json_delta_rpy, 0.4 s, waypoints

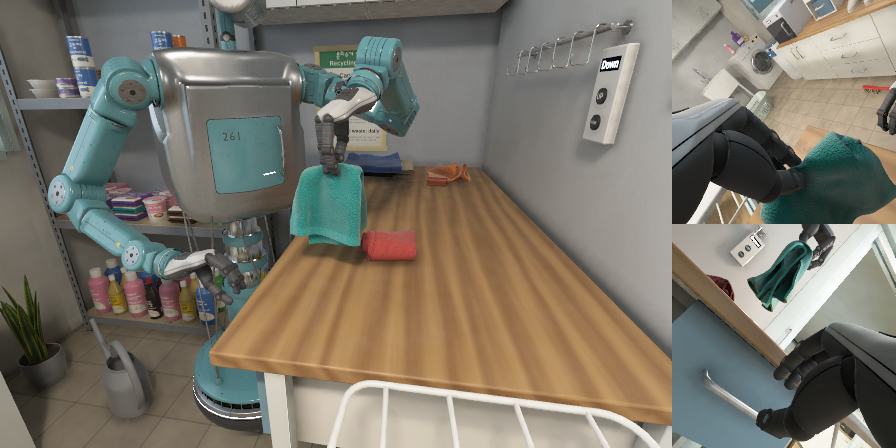R 417 -169 794, 65 40 -65, 55 34 76, 35, tips 15 22 125, 21 72 125, 4 72 125. L 532 1 1044, 4 -13 -99, -33 93 -14, 2, tips 17 -35 125, 22 -53 126, 3 -51 126. Base. Camera 1028 -331 1163, -77 53 -36, 57 82 -2

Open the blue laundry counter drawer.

{"right": {"position": {"x": -0.5, "y": 0.3, "z": -8.0}, "rotation": {"roll": 1.2, "pitch": -1.9, "yaw": -0.8}, "thumb": {"thumb_x": 0.1, "thumb_y": -0.2, "thumb_z": 0.0}, "middle": {"middle_x": -0.3, "middle_y": 0.0, "middle_z": -0.1}}, "left": {"position": {"x": 0.1, "y": -0.2, "z": 0.1}, "grip": 0.00, "thumb": {"thumb_x": 2.9, "thumb_y": -38.7, "thumb_z": -19.4}, "index": {"index_x": -3.3, "index_y": 27.1, "index_z": -14.4}, "middle": {"middle_x": 2.0, "middle_y": 13.5, "middle_z": -7.8}}, "base": {"forward": -0.1, "left": -0.1, "turn_left": 0.0}}
